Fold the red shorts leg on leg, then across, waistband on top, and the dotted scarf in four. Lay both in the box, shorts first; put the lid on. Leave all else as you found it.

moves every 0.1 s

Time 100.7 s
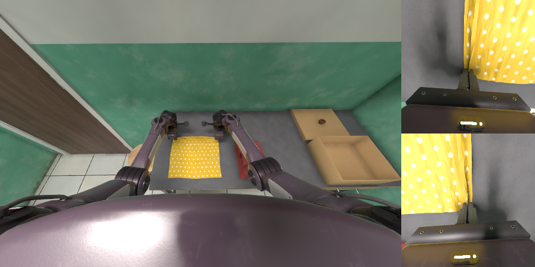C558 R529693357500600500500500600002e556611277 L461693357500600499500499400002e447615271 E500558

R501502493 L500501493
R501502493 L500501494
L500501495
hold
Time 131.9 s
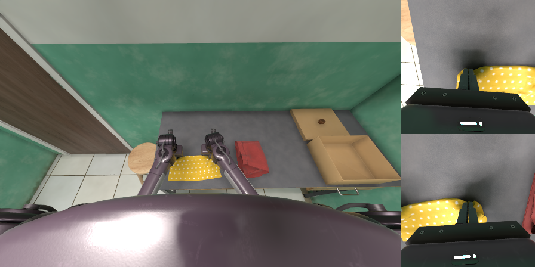C558 R517686324500600506600500501002e557624240 L465686322500600506600500500001e446624231 E500558

R500482489503500500500 L500483489503500500500
R500481488503500500500 L500481487503500500500
R501481487503500500500 L500480487504500500500
R501481486504500500500 L501480487504500500500
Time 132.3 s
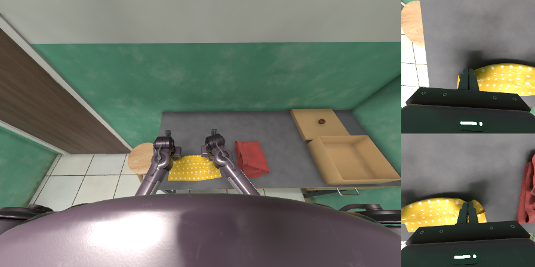C558 R517678319500599510600500501002e563624235 L465678317500599511600500501001e441623225 E500558

R500481487504500500500 L500481487503500500500
R500482487503500500500 L500482487503500500500
R501482488503500500500 L500482487504500500500
R500482487504500500500 L500482487504500500500
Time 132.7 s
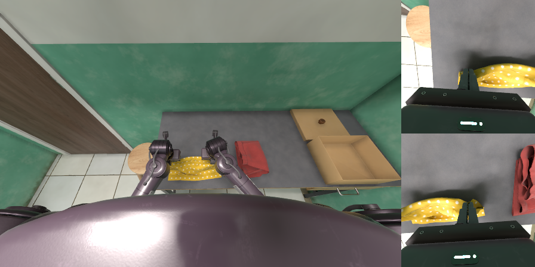C558 R518670313500599516600500501002e571623232 L465670312500599517600500500001e434621219 E500558

R500482487504500500500 L500482487504500500500
R501482487504500500500 L501482487504500500500
R501482487504500500500 L500482487504500500500
R500482486504500500500 L500482486503500500500
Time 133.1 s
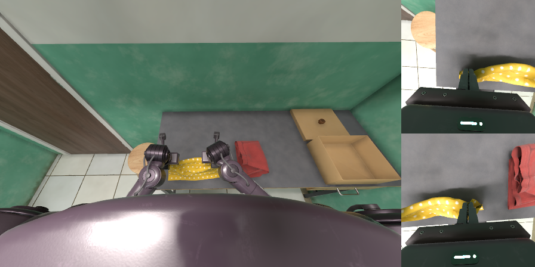C558 R518662308500597523600500501002e581621233 L465662306500597523600500500001e425618215 E500558

R500483487503500500500 L501484486503500500500
R500489492502500500500 L500490492
L500497497
hold
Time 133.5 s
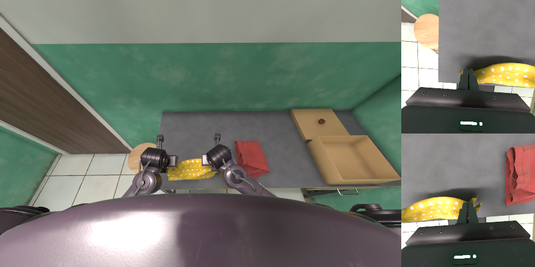C558 R517657305500597526600500501002e586619235 L465657303500597526600500500001e419616214 E500558

hold
hold
hold
hold
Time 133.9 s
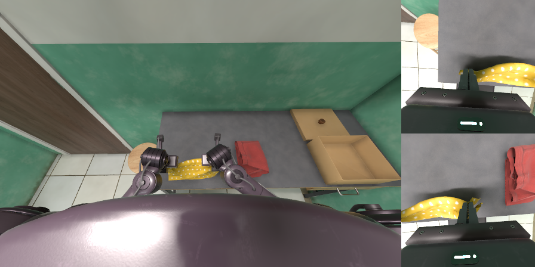C558 R517657305500597526600500501002e586619235 L465657303500597525600500500001e419616214 E500558

hold
hold
hold
hold
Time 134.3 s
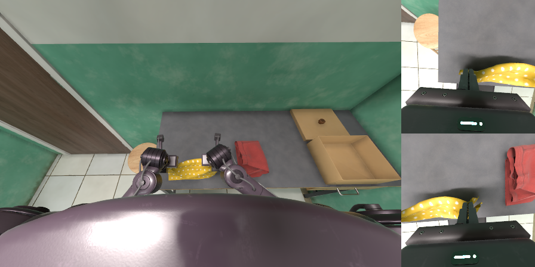C558 R517657305500597526600500501002e586619235 L465657303500597525600500500001e419616214 E500558

hold
hold
hold
R501506504499500500500 L500505504499500500500
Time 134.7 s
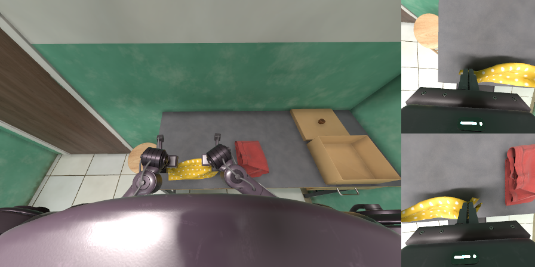C558 R517657305500597526600500501002e586619235 L465657303500597525600500500001e419616214 E500558

R501511508497500500500 L500511509498500500500
R500513510497500500500 L500513511497500500500
R500513510497500500500 L499513511497500500500
R500513510497500500500 L500513510497500500500
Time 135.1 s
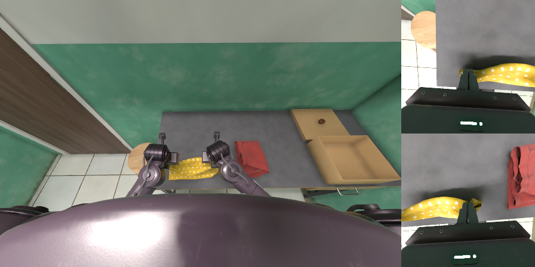C558 R518663309500598521600500500002e579622233 L465663308500598521600500500001e428619216 E500558

R500513509497500500500 L500513509497500501500
R500513509498500500500 L500513509498500500500
R500513509498500500500 L500513510498500500500
R501513509497500500500 L500513509497500500500
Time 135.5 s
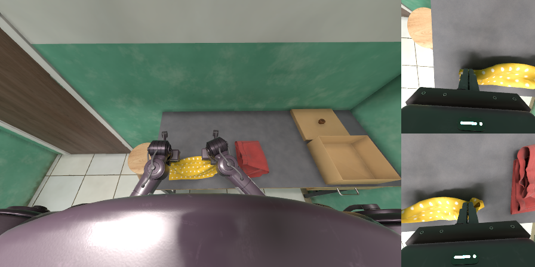C558 R518669313500599517600500501002e572623233 L465669312500599517600500500001e434621219 E500558

R500514510497500500500 L500513510497500500500
R500514509497500500500 L500514509497500500500
R500513509497500500500 L500514509497500500500
R500513509497500500500 L500514509496500500500
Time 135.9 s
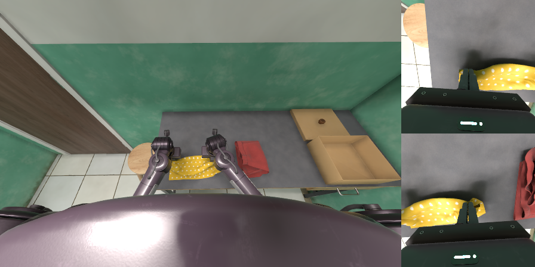C558 R518676318500599511600500500002e565624235 L465676316500599512600500500001e440623224 E500558

R500514508497500500500 L500514508496500500500
R500515508496500500500 L500514508497499500500
R500514508496500500500 L500514508497500500500
R500514508497500500500 L500514508497500500500
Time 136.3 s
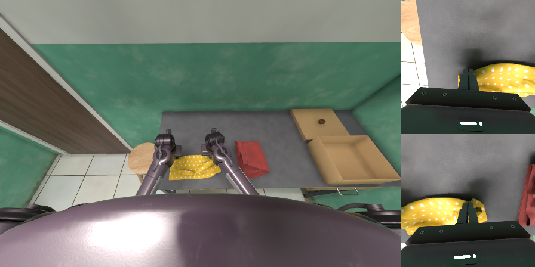C558 R517682321500600506600500500002e559624238 L465682320500600507600500500001e445624230 E500558

R501515508497500500500 L500514508497500500500
R500515507497500500500 L501515508497500500500
R500513507497500500500 L500514507497500500500
R500508504 L500508504498500500500
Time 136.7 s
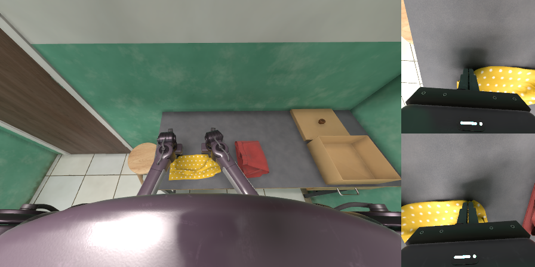C558 R518689325500600500600500501002e554624243 L465689324500600501600500500001e448624236 E500558

hold
hold
hold
hold
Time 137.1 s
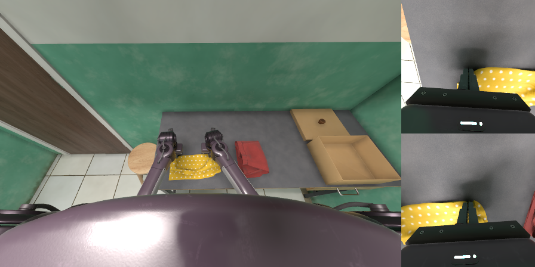C558 R517690326500600500600500501002e554624244 L465690325500600500600500500001e449624237 E500558

hold
hold
R501490498506500500500 L500490498506500500500
R501481496513500500500 L500481496513500501500
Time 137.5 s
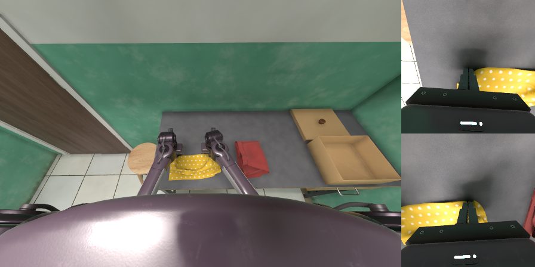C558 R518688325500600503600500501002e556624241 L465688324500600504600500500001e448624234 E500558

R501477494515500500500 L500478493515500501500
R500477494515500500500 L500478494515499500500
R500478496515500500500 L501478496515500500500
R500480497514500500500 L501479498515500500500
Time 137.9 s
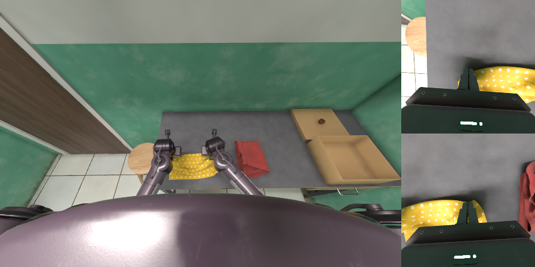C558 R518678324500596527600500500002e570623236 L465679323500596527600500500001e441623222 E500558

R500480497514500500500 L500479498514500500500e490494477
R500479496515500500500 L500479497514500500500
R500479496515500500500 L500480496515500500500
R499479496515500500500e532485527 L501480496515500500500
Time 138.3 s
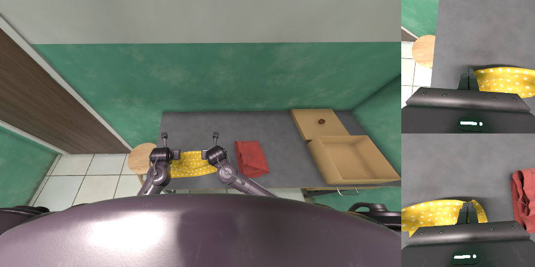C558 R517669323500588547600500500002e587618242 L465670322500588547600500500001e436620212 E500558

R499480496515500501500e525483533 L500480497515500500500
R499481496514500500500 L500480497515500500500
R500481497514500500500 L499480497515500500500
R501482496514500500500 L500480497515500500500
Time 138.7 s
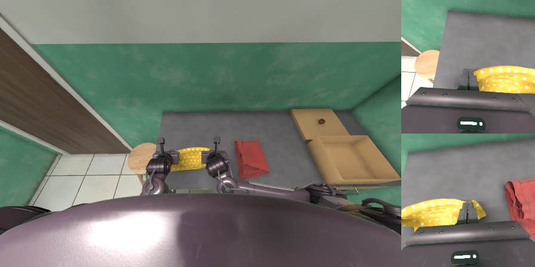C558 R517661322499575566600501501002e595611258 L465661321500575566600500500001e430615204 E500558

R500481495515500500500e489500515 L500481496515500500500
R499481496515500500500e485515480 L500481496515500500500
R500482496515501499500e488519463 L500481497515499500500
R502482495515501499500e492514465 L500481497515499500500
